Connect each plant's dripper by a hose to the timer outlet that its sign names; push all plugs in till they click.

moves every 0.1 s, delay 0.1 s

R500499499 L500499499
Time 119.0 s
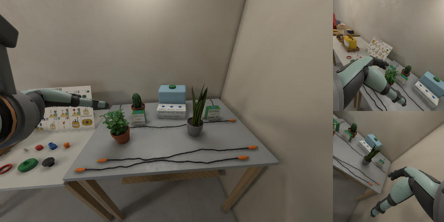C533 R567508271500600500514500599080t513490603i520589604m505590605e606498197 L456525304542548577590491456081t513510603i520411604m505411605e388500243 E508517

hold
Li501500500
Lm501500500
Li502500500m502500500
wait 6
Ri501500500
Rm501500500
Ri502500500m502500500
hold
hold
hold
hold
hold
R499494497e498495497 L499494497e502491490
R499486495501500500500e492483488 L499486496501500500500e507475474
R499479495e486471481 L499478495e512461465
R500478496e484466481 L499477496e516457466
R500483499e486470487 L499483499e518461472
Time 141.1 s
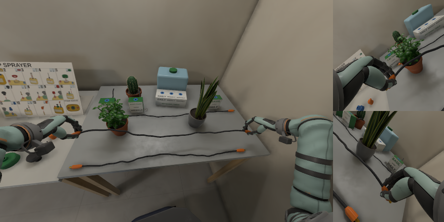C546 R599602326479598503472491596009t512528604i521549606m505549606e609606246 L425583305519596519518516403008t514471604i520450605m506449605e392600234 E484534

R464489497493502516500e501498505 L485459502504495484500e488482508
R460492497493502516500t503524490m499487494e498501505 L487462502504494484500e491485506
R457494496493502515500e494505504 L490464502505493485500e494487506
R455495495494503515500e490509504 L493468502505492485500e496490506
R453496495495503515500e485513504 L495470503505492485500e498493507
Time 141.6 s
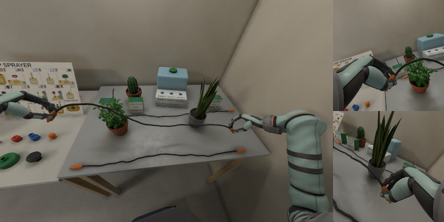C546 R577598324451587492478497598008t512527604i521549606m504548606e609606248 L419561307545584530533515407008t514471604i520450606m504450605e386590238 E484534

R451497496495503515500e481515505 L499473504506492486500e501495509
R450498497495504514500e476517505 L502476505506491487500e504497510
R451499498496505513500e471519505 L506479507506490487500e506498512
R451499500497505513500e467519506 L510480509506490488500e508499515
R451498503498506512500e462520507 L515482513506490489500e512499519
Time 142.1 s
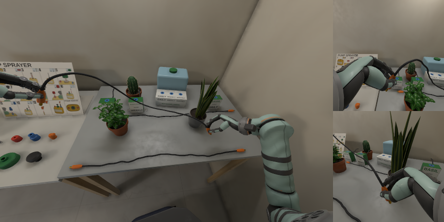C546 R549597323430570488486502599008t513527604i521549606m503548605e598614250 L419546311559566547552513416008t514471604i520450606m504450605e386587243 E484534

R451498506498507512500e456519507 L519484518506489489500e516500523
R454497511499508511500e452517507 L525487524506488490500e523501528
R458496516500509510500e452513508 L531490529507488491500
R464495520500510508500e466506510 L535493533506489493500
R471495523501511506500e482501512 L536496535505490495500
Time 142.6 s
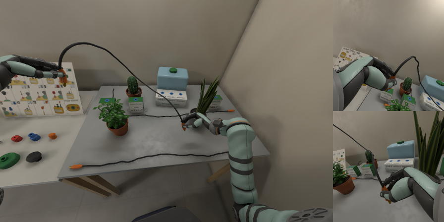C546 R523595328415553497499504600008t513527604i521549606m503548605e575623254 L431538324558548566571509431008t514471604i520450606m504450605e396586257 E484534

R478494525503511505500e492498514 L536498535505490497500
R483494526503511504500e494497516 L536501535505491497500
R487494528503511502500e491497517 L536504535505491498500
R490493531504512501500e490496518 L534508535505491499500
R493493533505514501500e489496518 L533512535504491500500
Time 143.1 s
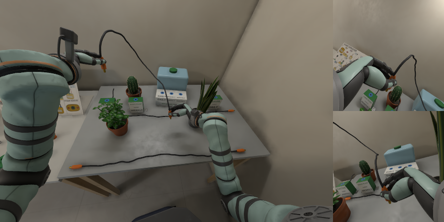C546 R510592343412545516519502598008t513527604i521549606m503548605e568622262 L451538344547538579584509446008t514471604i520450606m504451605e414584271 E484534

R496492534505515501500e490495519 L532515535504491501500
R500492536506516500500e489494519 L528520533504492502500
R503493536507517499500e490492519 L524524529504492502500
R504494534507517498500e490492518 L518527523503493502500
R506494533507518498500e491492518 L512530518503493502500
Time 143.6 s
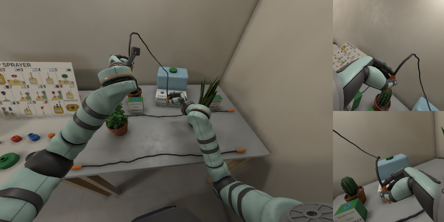C546 R508589363420541544545493589008t513527604i521549606m503548605e562619272 L467548363533532589591514461008t514471604i520450606m504451605e428581277 E484534

R508495531507518499500e487493515 L507532514503494502500
R510496529506517499500e486493513 L504533510502495502500
R509498528506517499500e488492514 L499535507503494502500
R509500527507518499500e490491515 L496536504503494502500
R509504526507518500500e493489516 L493537502503495501500
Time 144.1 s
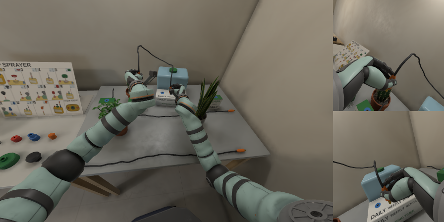C546 R511587379437535569568483571008t513527604i521549606m503548605e556615280 L471564371522529593594519472008t514471604i520450606m504451605e434585276 E484534

R508507525506517502500e493488517 L489537500504494499500e507518489
R506510521506515503500e487490513 L487535498505494498500e515527483
R502512516506513504500e482493508 L486531497505494497500e521529480
R499512510504509505500 L487523497504495497500e521523482
R498510505503505504500 L490515497504497498500e517515486
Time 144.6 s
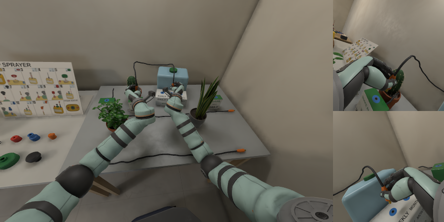C546 R515591394461523589588479543008t513527604i521549606m503548605e550610286 L465586372510520597597520486008t514471604i520450606m504451605e440597268 E484534

R499505502501503502500t502518494i498491497m502491496 L494506497503498499500e510507493
R500501500500501501500 L498500498501499499500
R500499499
L500498499
hold
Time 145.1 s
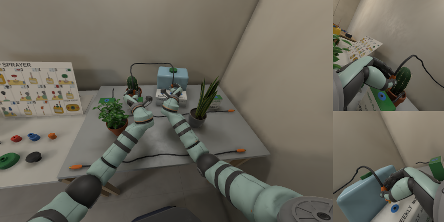C546 R515595397465519592591482538009t513526605i521548606m506548606e547609287 L462591372508517598598517489008t514471604i520450606m504451605e445601264 E484534

hold
hold
R500503498500500498500 L500501497499500501500
R500507498501499496500 L500504497
R500506499501499496500 L500504497499500501500
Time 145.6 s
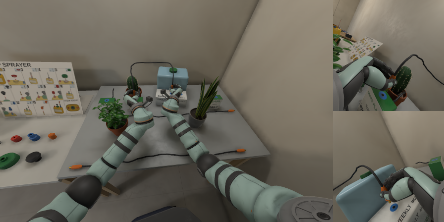C546 R515596396465520592590480539009t513526605i521548606m506548606e547609287 L462592372507518598598518489008t514471604i520450606m504451605e445602264 E484534

R500504499500499497500 L500502498498500501500
R500501498500500498500 L500500498
hold
hold
R500498499
